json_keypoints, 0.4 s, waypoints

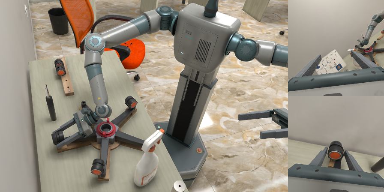R 843 -317 83, 77 -46 -44, -51 -86 0, 71. L 562 406 466, 68 -73 -7, -69 -60 -41, 128. Base. Camera 1264 359 1092, -64 -35 -68, -56 82 9
{"right": {"points": [750.5, -262.1, 135.6, 866.4, -277.8, 82.9, 820.4, -356.1, 83.2]}, "left": {"points": [481.1, 493.3, 473.9, 511.6, 361.3, 434.9, 613.3, 449.7, 496.2]}, "base": [0.0, 0.0, 0.000]}

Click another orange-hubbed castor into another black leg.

{"right": {"points": [755.4, -265.7, 122.2, 865.7, -276.7, 57.7, 820.8, -355.5, 58.2]}, "left": {"points": [480.9, 493.4, 474.0, 511.5, 361.5, 434.9, 613.1, 449.8, 496.4]}, "base": [-0.2, 0.0, 0.000]}
